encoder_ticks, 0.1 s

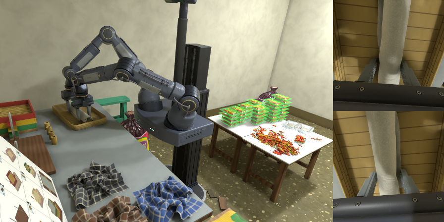R joints 19 34 -1 93 -25 50 -100, 473 -379 804, -4 0 -100, 99 11 -4, 50. L joints -38 78 21 51 -35 72 -21, 458 -238 805, -4 0 -100, -99 -11 4, 50. Torso joints 446. Base. Camera 837 997 1390, -57 -72 -39, -80 59 7
2264,2431,2035,3112,1761,2616,909,50,1616,2940,2285,2627,1653,2867,1806,50,446,0,0,2048

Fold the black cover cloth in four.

2264,2433,2036,3107,1763,2620,909,72,1617,2942,2285,2622,1654,2870,1803,72,446,0,0,2048
